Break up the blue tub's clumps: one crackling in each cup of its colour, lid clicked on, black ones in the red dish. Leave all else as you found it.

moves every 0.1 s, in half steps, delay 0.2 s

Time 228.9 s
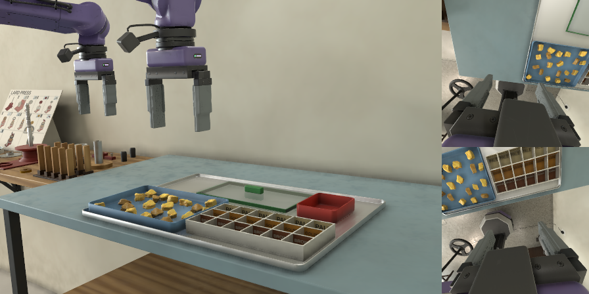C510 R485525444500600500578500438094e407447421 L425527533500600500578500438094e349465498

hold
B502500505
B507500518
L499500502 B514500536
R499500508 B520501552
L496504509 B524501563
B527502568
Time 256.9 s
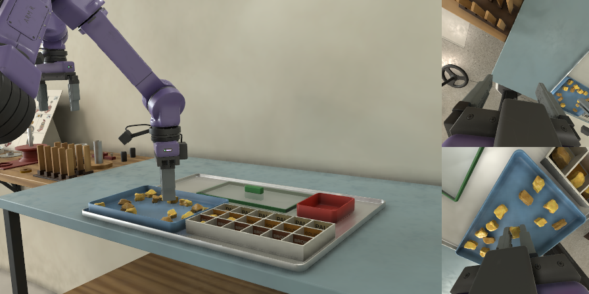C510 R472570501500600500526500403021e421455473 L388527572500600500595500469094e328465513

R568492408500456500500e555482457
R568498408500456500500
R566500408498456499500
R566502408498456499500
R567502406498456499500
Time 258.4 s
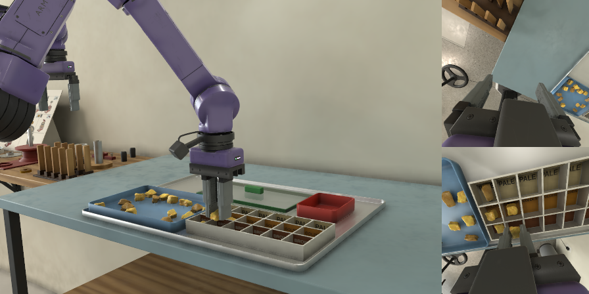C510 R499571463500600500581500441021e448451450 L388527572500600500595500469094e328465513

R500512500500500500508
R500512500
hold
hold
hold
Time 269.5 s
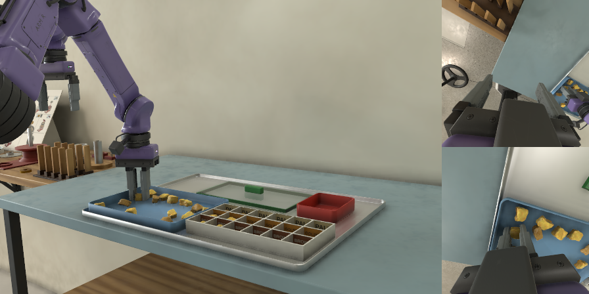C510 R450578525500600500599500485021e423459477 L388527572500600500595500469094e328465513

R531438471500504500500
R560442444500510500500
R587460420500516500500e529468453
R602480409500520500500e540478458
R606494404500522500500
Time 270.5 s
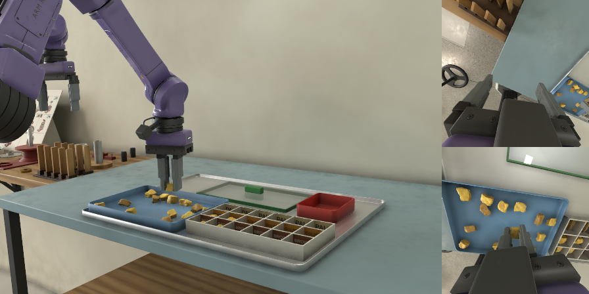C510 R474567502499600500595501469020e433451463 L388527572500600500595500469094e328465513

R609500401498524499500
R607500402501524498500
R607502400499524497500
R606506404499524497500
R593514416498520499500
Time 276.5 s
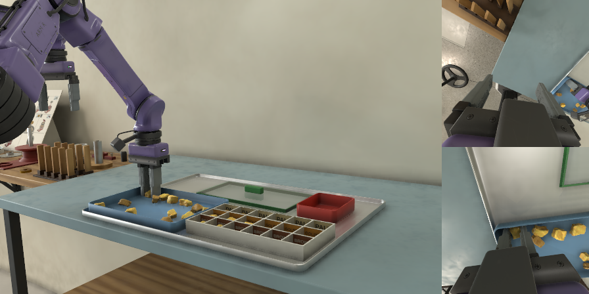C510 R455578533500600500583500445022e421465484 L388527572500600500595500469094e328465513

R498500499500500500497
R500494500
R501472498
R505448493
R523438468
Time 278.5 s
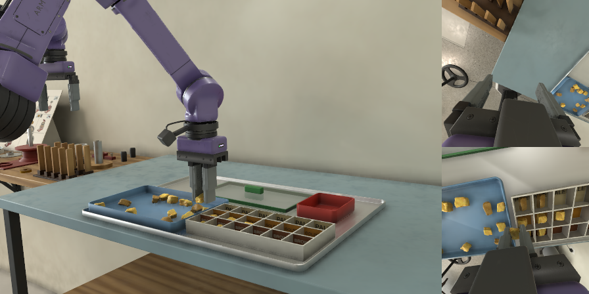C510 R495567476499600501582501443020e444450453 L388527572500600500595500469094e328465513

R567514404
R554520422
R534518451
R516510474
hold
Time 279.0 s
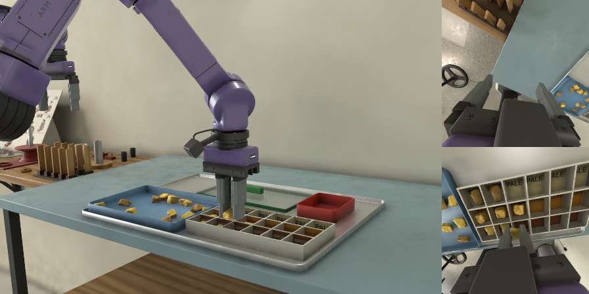C510 R507570458499600501581501442020e453452445 L388527572500600500595500469094e328465513

R501500498
hold
hold
R500506500
R500512500501502498508
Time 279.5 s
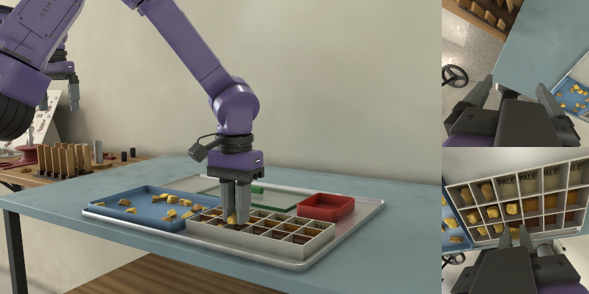C510 R508571456500600500581500442020e454452445 L388527572500600500595500469094e328465513

hold
hold
R500502500500500500500
R497496501500498500500
R486478514500486500500
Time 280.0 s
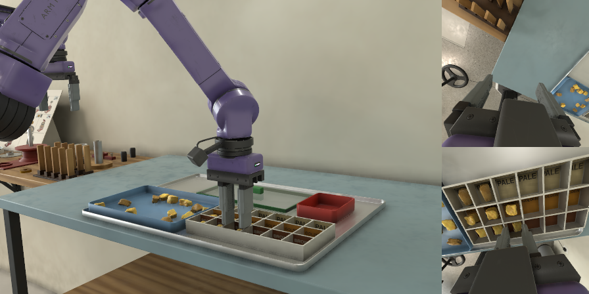C510 R508572456500600500581500441028e455453445 L388527572500600500595500469094e328465513

R472458528500472500500
R451456548500462500500
R434468560500458500500
R424484569500456500500e452480520
R422494575499456502500e457486522
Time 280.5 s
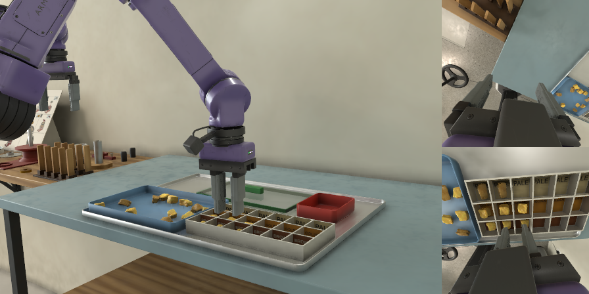C510 R502566463501600500590500456028e448449445 L388527572500600500595500469094e328465513

R422500575499456502500
R421500577500456500500
R420500574500456500500
R420500574500456500500
R423500571500456500500
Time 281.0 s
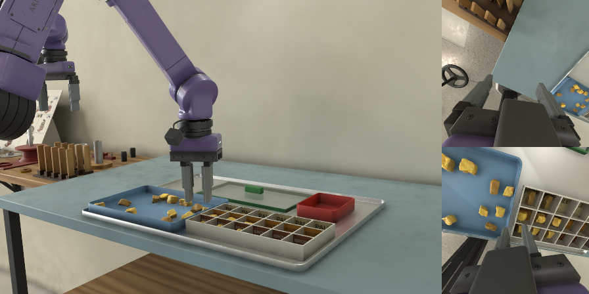C510 R486566478501600500599499486028e440447449 L388527572500600500595500469094e328465513

R432500566502460501500
R452500546501470503500
hold
hold
hold
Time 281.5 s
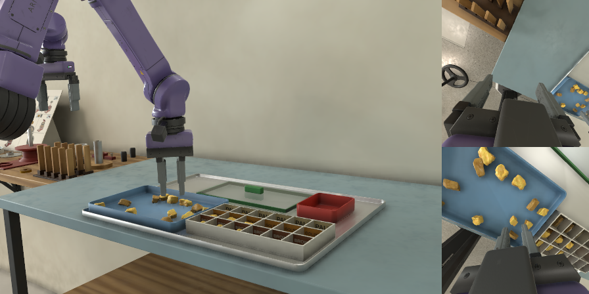C510 R474566489500600500599500511028e436446452 L388527572500600500595500469094e328465513

hold
hold
R500508500500486500503
R500516500501472498500
R500524500500460500500
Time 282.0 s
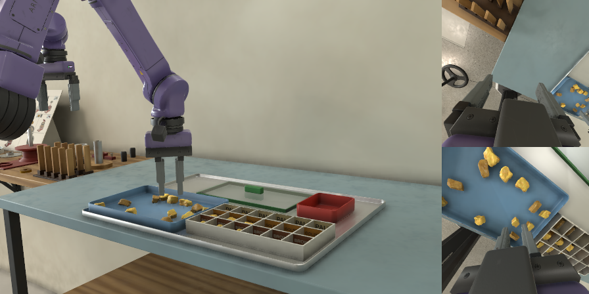C510 R474566490500600500599500512028e436446452 L388527572500600500595500469094e328465513

R503528499500458500500
R503532499500468500500
R500536500
R498540499
R498544499500498500497
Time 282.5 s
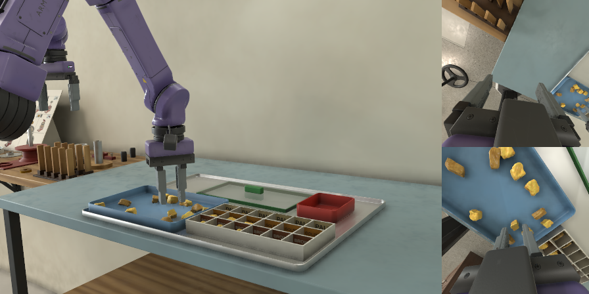C510 R474572490500600500593500536031e442449453 L388527572500600500595500469094e328465513

R500536500500500500496
R500526500500500500497
hold
R500504500500500500497
hold
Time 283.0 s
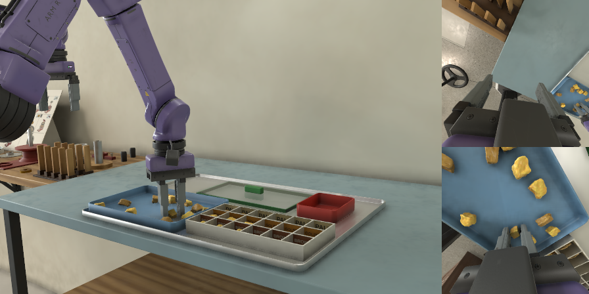C510 R474578490500600500593500537025e445452456 L388527572500600500595500469094e328465513

R500500500500500500497
hold
R500500500500500500497
hold
R500496500
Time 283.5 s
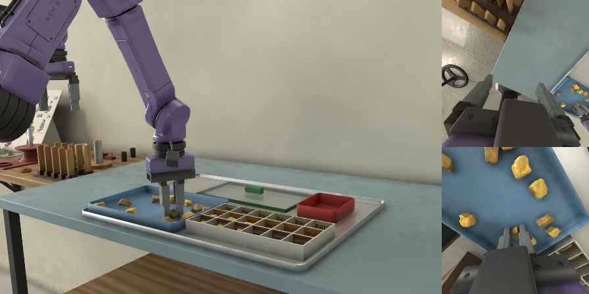C510 R474579490500600500593500537018e445452456 L388527572500600500595500469094e328465513

R500472500
R507448498
R540432501501494498500
R579432501501488496500
R617452502502480494500
R639474500502474494500
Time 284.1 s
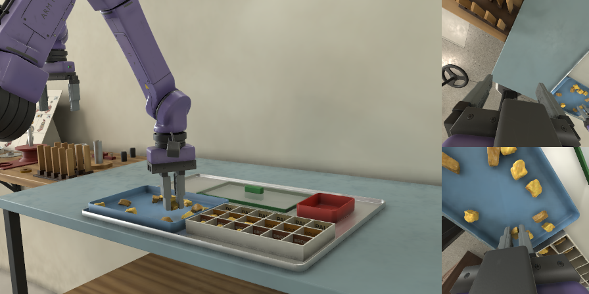C510 R477571490500600500593500538017e444449451 L388527572500600500595500469094e328465513

R650490500502472494500e573538488
R654498502500470494500e578548494
R654500502501470492500
R654500502501468492500
R654500502502470490500
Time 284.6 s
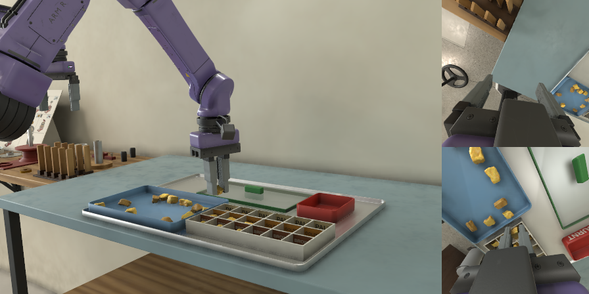C510 R505566490503600502584496554017e458456447 L388527572500600500595500469094e328465513

R654502502502468490500
R653502504502470490500
R651504503501470492500
R632510502501474492500
R605516500500480494500
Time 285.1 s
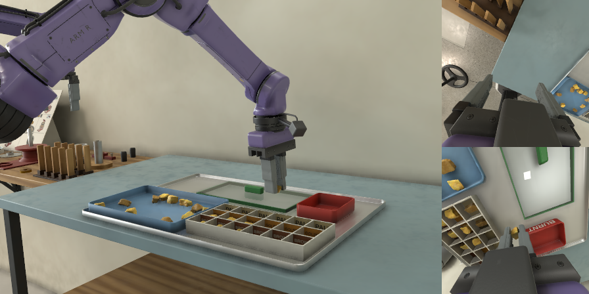C510 R536566491508600504570492571017e473472446 L388527572500600500595500469094e328465513

R567514498
hold
hold
hold
R499500502501500498500
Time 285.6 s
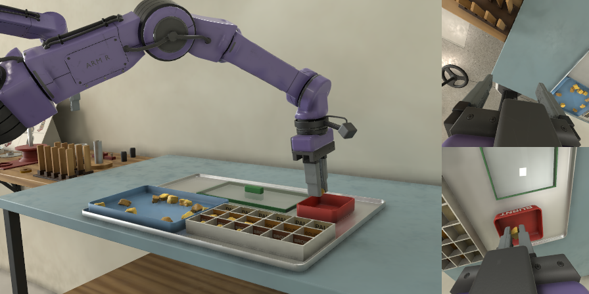C510 R552568490510599505562490578017e479484447 L388527572500600500595500469094e328465513

hold
hold
hold
R500518500
R502538501
R502552501
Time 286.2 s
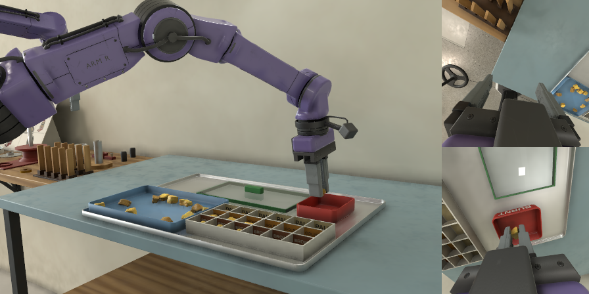C510 R553568490511599505562489578017e479484447 L388527572500600500595500469094e328465513

R504550501500500500508
R502534501
hold
hold
R498496499
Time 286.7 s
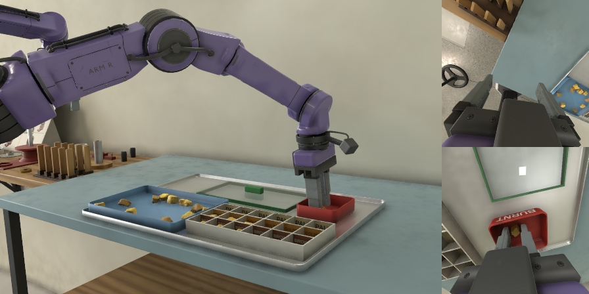C510 R553577491511599505562490578025e481489449 L388527572500600500595500469094e328465513

R498468499
R492438503
R460430515500504500500
R421440527499508502500
R388462534499514504500
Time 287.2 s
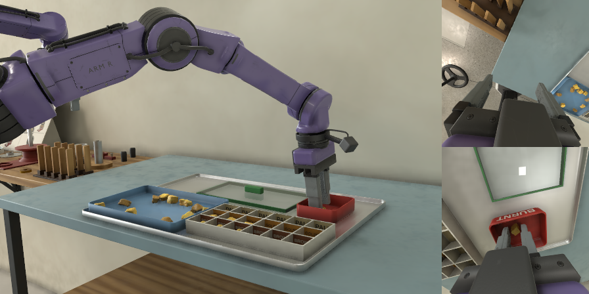C510 R552572491511599505562489578025e479484448 L388527572500600500595500469094e328465513

R374480537498518506503
R367492539500522506500
R364498540499522508500
R364500540499522508500
R364500540499522508503
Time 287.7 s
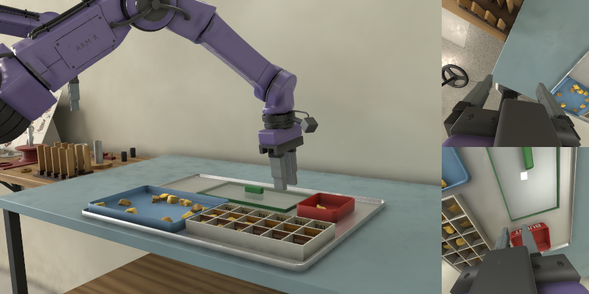C510 R530565498509600504570491571028e468467450 L388527572500600500595500469094e328465513

R364502542499522508500
R364502542497522507500
R364502542497522507500
R364500542498522506503
R364500542498522506500e425472538
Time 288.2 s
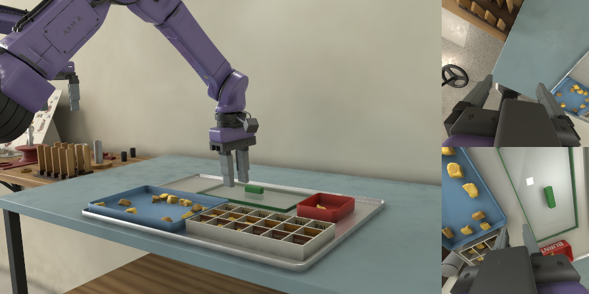C510 R503566507505600502580495559031e456458457 L388527572500600500595500469094e328465513

R366500540498522506500e426478536
R379500537498518506500e433484530
R396502530500514506500e446488522
R432500521
hold
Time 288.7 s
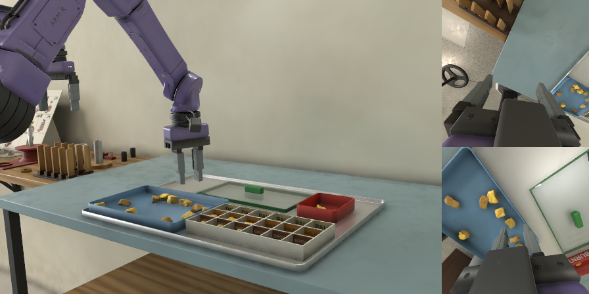C510 R477565515502600500588498547034e441454463 L388527572500600500595500469094e328465513

R488500504499502502500
hold
hold
hold
R500508500500488500503
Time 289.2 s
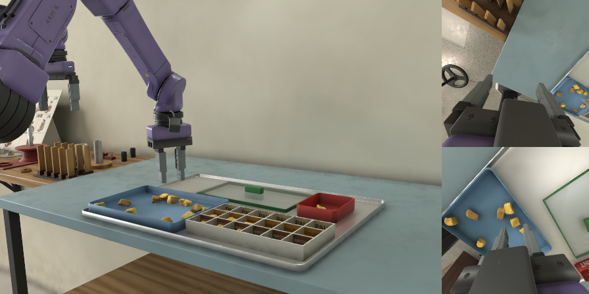C510 R471566517500600500590500544034e439454465 L388527572500600500595500469094e328465513

R501516498500478500500
R501524498500472500500
R501528498500472500500
R499532497
R499536497
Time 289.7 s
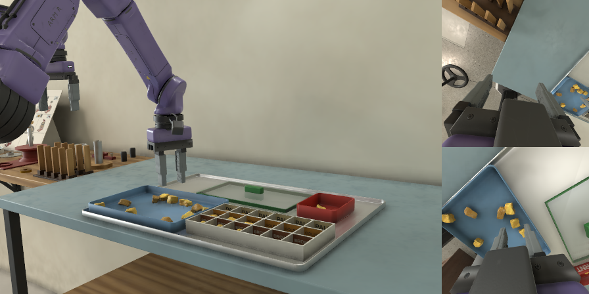C510 R471568517500600500584500554037e442455465 L388527572500600500595500469094e328465513

R500540500500496500500
R500542500500498500497
R500536500500500500496
R500524500500500500497
R500512500
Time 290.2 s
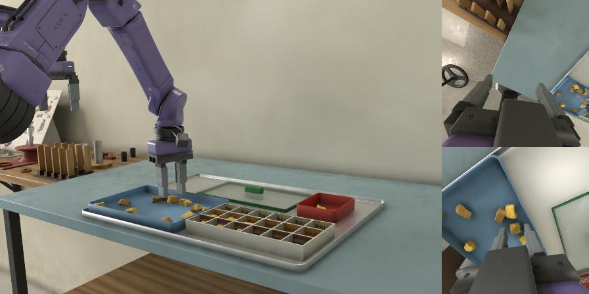C510 R471576517500600500580500559033e444459468 L388527572500600500595500469094e328465513

R500504500501500498497
hold
R500500500500500500497
R500500500
R500500500500500500497
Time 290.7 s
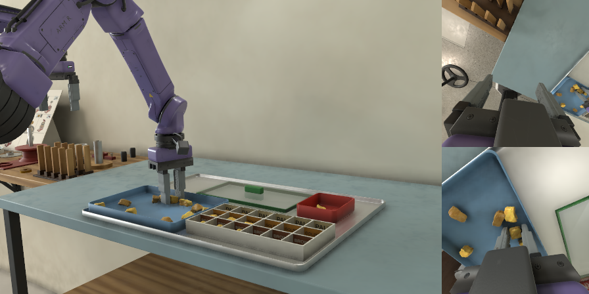C510 R471578517501600500581500559025e444459469 L388527572500600500595500469094e328465513

hold
R500500500500500500497
hold
R500496500
R501474498
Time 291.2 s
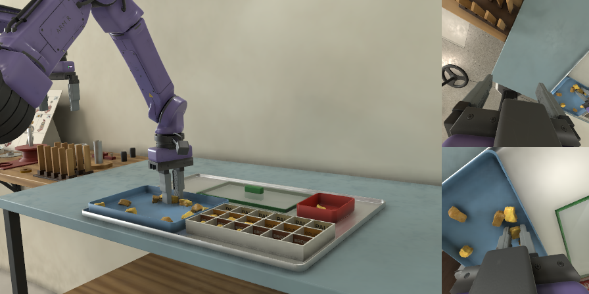C510 R471578517500600500581500559021e444460469 L388527572500600500595500469094e328465513

R505448493
R528436466500496500500
R557442436500494500500
R580462409500488500500
R594480395500486500500
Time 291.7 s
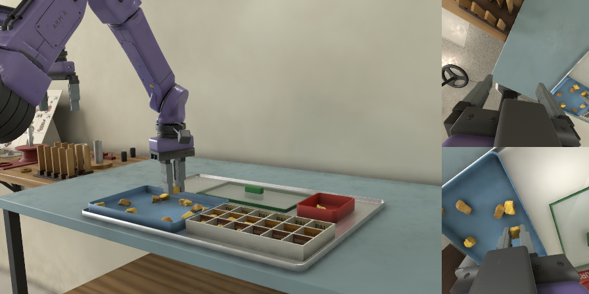C510 R474570513500600500580500561021e445455462 L388527572500600500595500469094e328465513

R598494390500482500500
R599498388500482500500
R599500388500482500500
R602500387498482499500
R602502387498482499500e537514437
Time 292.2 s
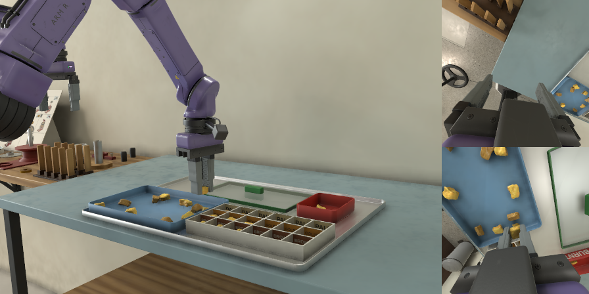C510 R494567491500600501572500569021e455453445 L388527572500600500595500469094e328465513

R602502387498482499500e527512459
R602502387498482499500e519512478
R598504392498482499500e519514490
R586512407499484497500e520518503
R568520425501488498500e521520512
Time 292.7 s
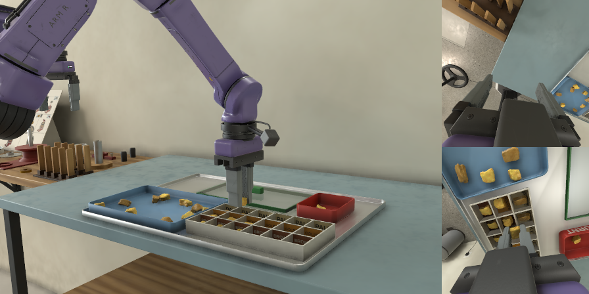C510 R514568469499600500563500578021e461456436 L388527572500600500595500469094e328465513

R544518453
hold
R507502492498498499500
hold
hold
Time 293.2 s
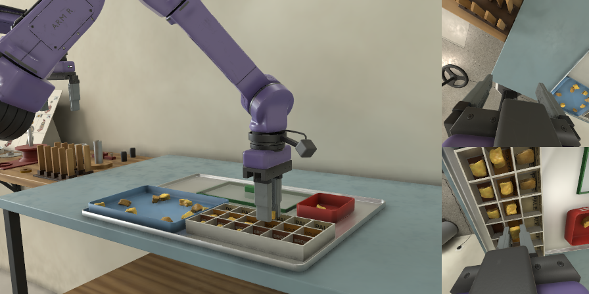C510 R523570459500600501559500581021e465459437 L388527572500600500595500469094e328465513

hold
R500508500
R500514500500500500508
R500514500
hold
